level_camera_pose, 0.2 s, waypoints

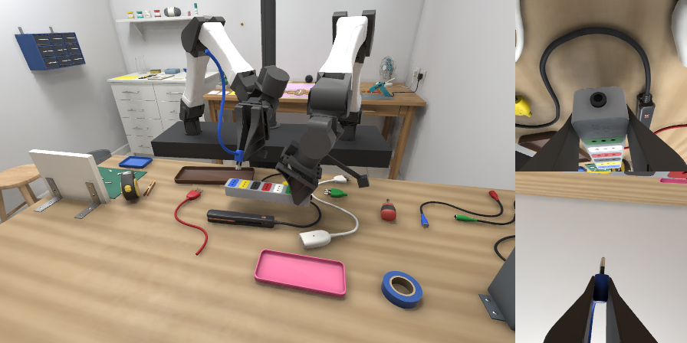R -44 259 524, -38 20 -90, 92 0 -39, 13. L 91 369 516, -49 87 12, -26 -1 -97, 45. Camera 1227, -2 50 87, 100 4 0
R489565381462520410592500461013 L523592379451587512474499403045

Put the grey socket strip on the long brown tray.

R489564381462520410592499461003 L523582372447585503473487405034
